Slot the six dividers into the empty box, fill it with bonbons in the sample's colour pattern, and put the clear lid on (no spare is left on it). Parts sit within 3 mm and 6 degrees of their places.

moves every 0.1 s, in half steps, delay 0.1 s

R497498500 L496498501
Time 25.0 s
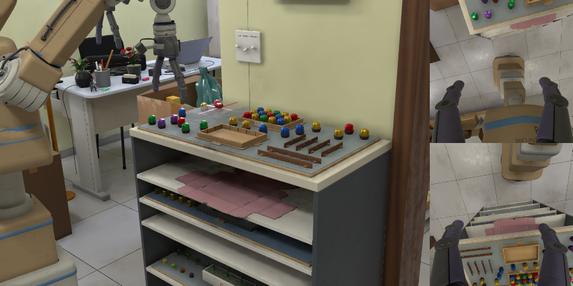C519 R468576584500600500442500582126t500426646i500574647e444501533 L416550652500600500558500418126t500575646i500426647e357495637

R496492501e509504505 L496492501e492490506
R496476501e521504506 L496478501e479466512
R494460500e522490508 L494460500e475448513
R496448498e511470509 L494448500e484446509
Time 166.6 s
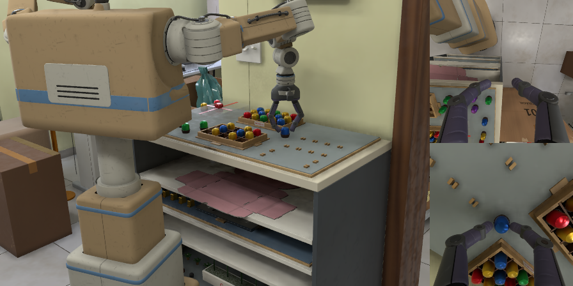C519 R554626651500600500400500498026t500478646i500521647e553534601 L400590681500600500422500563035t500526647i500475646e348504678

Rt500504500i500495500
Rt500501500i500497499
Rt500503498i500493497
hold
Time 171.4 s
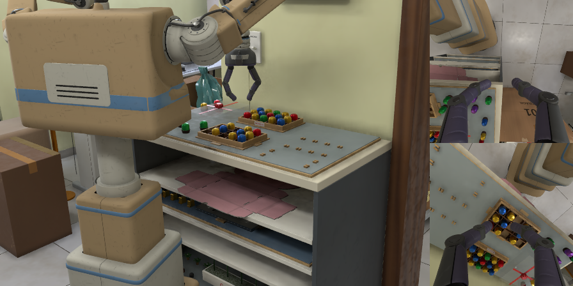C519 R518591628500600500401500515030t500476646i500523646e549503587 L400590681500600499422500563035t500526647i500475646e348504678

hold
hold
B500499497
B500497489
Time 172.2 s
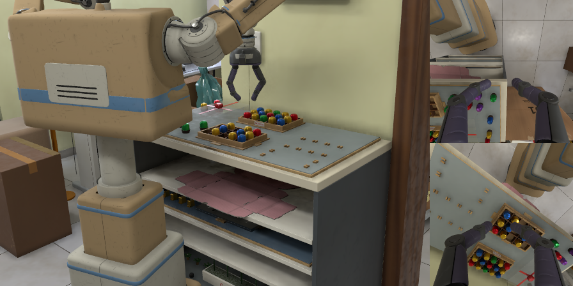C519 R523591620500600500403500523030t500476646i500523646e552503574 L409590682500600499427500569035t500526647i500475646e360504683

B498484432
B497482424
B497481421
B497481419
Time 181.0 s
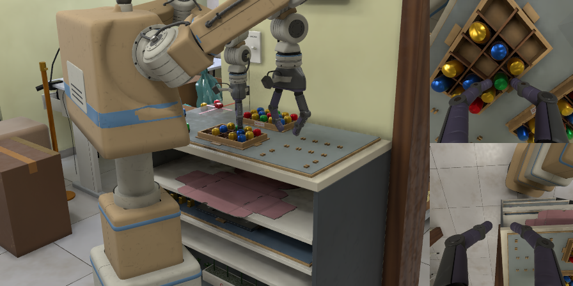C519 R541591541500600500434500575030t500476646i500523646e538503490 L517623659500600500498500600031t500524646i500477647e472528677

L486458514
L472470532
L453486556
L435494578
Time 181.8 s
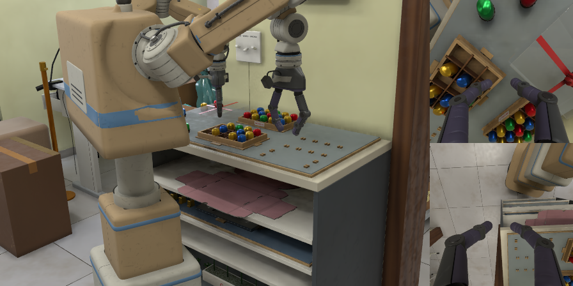C519 R541591541500600500434500575030t500476646i500523646e538503489 L497617685500600500498500600031t500524646i500477647e449523694

L424500593e426518536
L425500592e425522532
L422500594e427518525
L424498593e438508516
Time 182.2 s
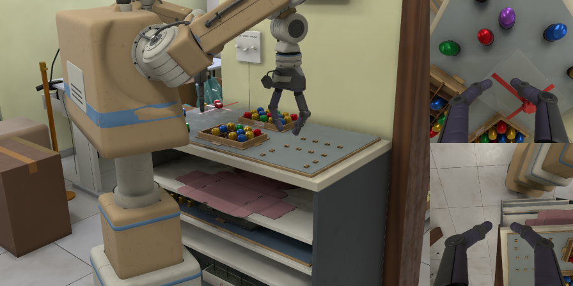C519 R541591541500600500434500575030t500476646i500523646e539503490 L481618704500600499498501600031t500524646i500477647e432526701

L426498589
L432498581
L446498564
L462498545
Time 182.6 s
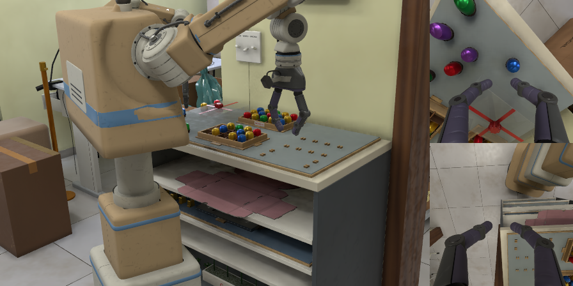C519 R541591541500600500434500575030t500476646i500523646e539503490 L467618721500600499498501600031t500524646i500477647e421528703

L480498522
hold
hold
hold
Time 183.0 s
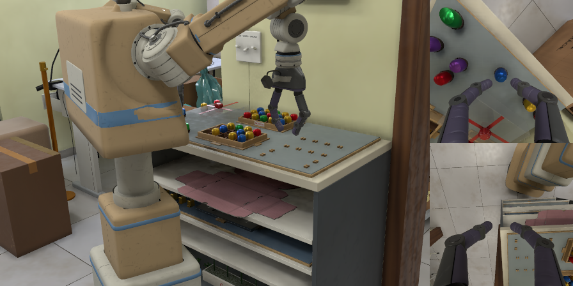C519 R541591541500600500434500575030t500476646i500523646e539503490 L465618724500600500498500600031t500524646i500477647e420528703

hold
hold
L500494494
L502494493
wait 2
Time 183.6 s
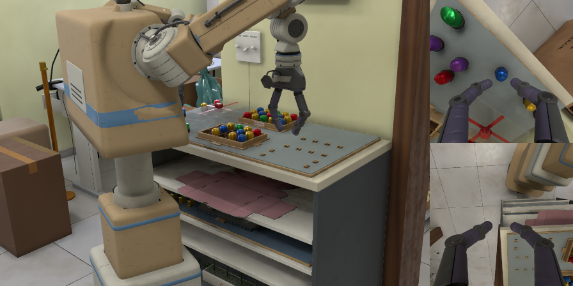C519 R541591541500600500434500575030t500476646i500523646e539503490 L465618724500600500498500600031t500524646i500477647e420528703

hold
L497514497t500502500i500498500
L496530498
L496534498e505526503
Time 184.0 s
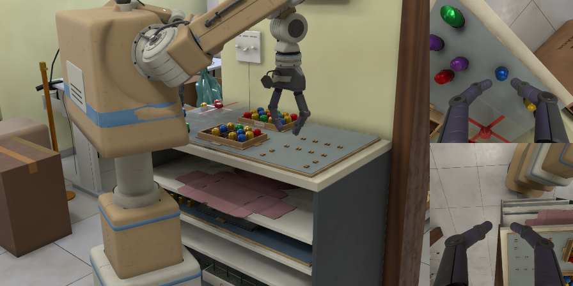C519 R541591541500600500434500575030t500476646i500523646e539503490 L465620724500600500498500600033t500525646i500476647e420530703

L497528500e505528503
L496516498
hold
hold
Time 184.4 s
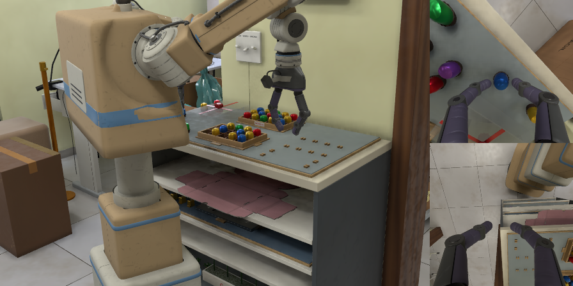C519 R541591541500600500434500575030t500476646i500523646e539503490 L465626724500600500498500600035t500526646i500475647e420533703

L500496497
Lt500494500i500505500
hold
Lt500494500i500505500
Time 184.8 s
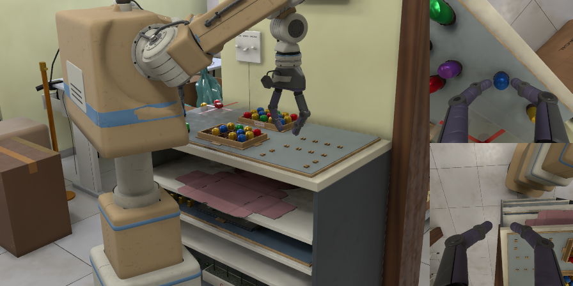C519 R541591541500600500434500575030t500476646i500523646e539503490 L465626724500600500498500600027t500522646i500478647e420533703

Lt500494500i500505500
Lt500498499i500504499
Lt500496498i500508497
L497492497
L499472496t500494499i500508498
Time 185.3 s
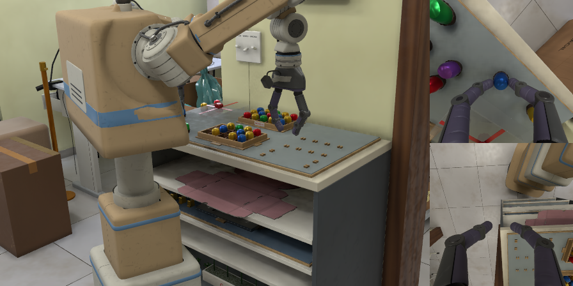C519 R541591541500600500434500575030t500476646i500523646e539503490 L465626724500600500498500600023t500520646i500480646e420533703

L502450493t500494498i500507498
L512440480
L523442462
L541458440
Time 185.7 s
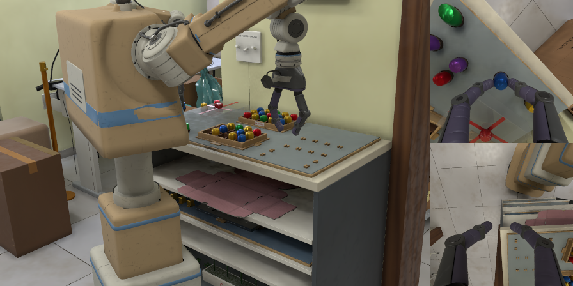C519 R541591541500600500434500575030t500476646i500523646e539503490 L467616722500600500498500600022t500519646i500480647e420529703

L555478422
L562492412e559484489
L565496409
L565496406
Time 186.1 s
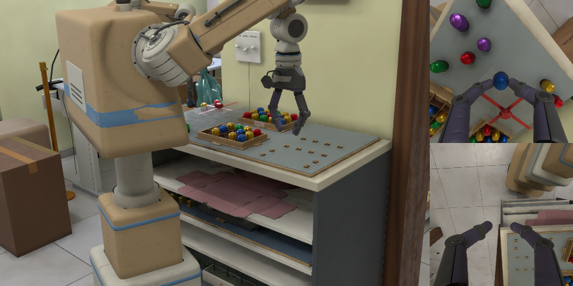C519 R541591541500600500434500575030t500476646i500523646e539503490 L478613707500600501498499600022t500519646i500480647e429526701

L565496406e576480475
L563498408e579480470
L563496408e583488465
L562498412e577496464
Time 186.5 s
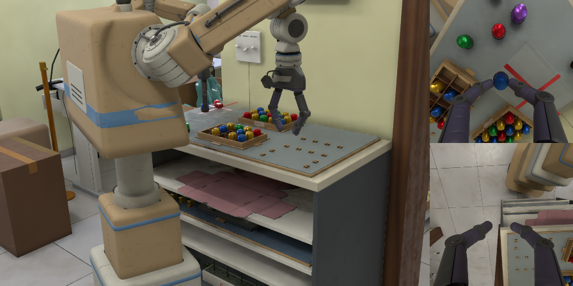C519 R541591541500600500434500575030t500476646i500523646e539503490 L492613688499600501498499600022t500519646i500480647e445523696

L552500422
L539504441
L525508461
L512506480
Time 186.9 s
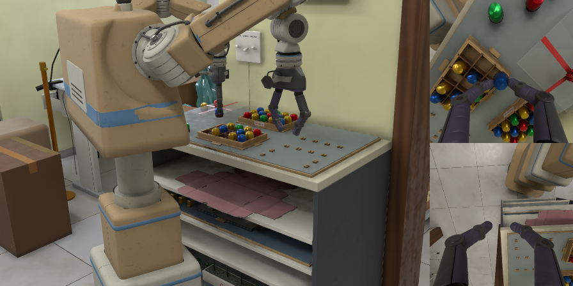C519 R541591541500600500434500575030t500476646i500523646e539503490 L502614674499600500498500600022t500519646i500480647e456523690

hold
hold
hold
hold
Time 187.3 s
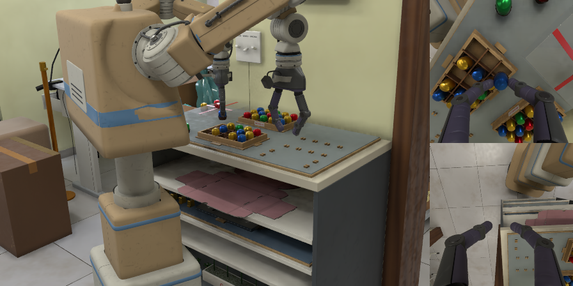C519 R541591541500600500434500575030t500476646i500523646e539503490 L503614672500600500498500600022t500519646i500480647e457524689

L497498500500498500500
L497498503
hold
hold
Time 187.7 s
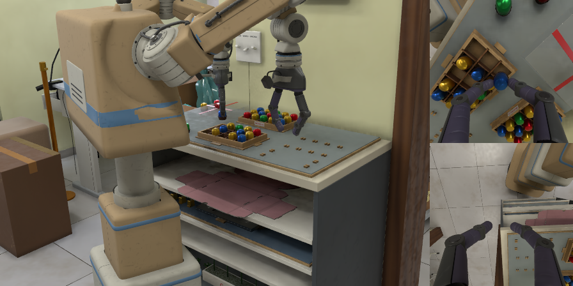C519 R541591541500600500434500575030t500476646i500523646e539503490 L503615672500600500497500600022t500519646i500480647e457524689

hold
L497516500
L497532500
L497538500
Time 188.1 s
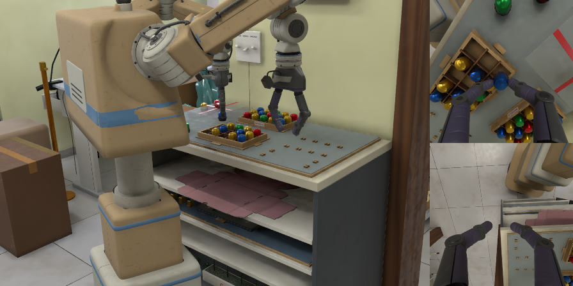C519 R541591541500600500434500575030t500476646i500523646e539503490 L503618673500600500497500600022t500519646i500480647e457526690

L497534497
L499526498
L497518500
hold
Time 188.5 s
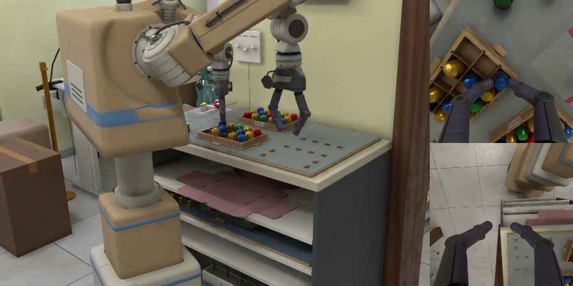C519 R541591541500600500434500575030t500476646i500523646e539503490 L503624673500600500497500600022t500519646i500480647e458530690

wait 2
Lt500498499i500504499
L499498498t500499500i500501500
Lt500502500i500498500
Lt500503500i500496500
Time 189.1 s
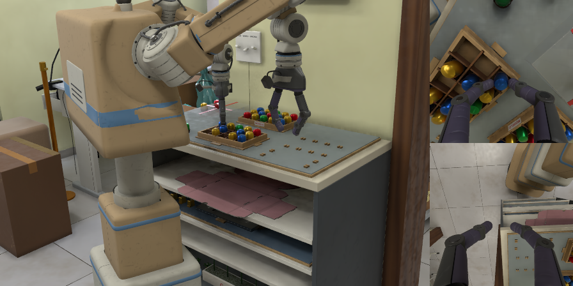C519 R541591541500600500434500575030t500476646i500523646e539503490 L503625673500600500497500600024t500520646i500479647e458530690

hold
Li500498500
Lt500501500i500498500
hold
L497484497i500498500
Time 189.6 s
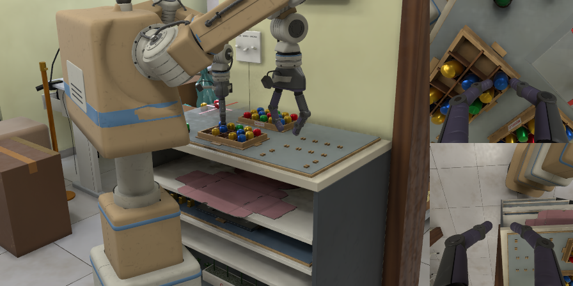C519 R541591541500600500434500575030t500476646i500523646e539503490 L503625673500600500497500600029t500522646i500477646e458530690

L497460497i500498500
L498444510500500497500t500501500i500499500
L495444531500500494500i500501500
L492458559501498489500i500501500e456478522
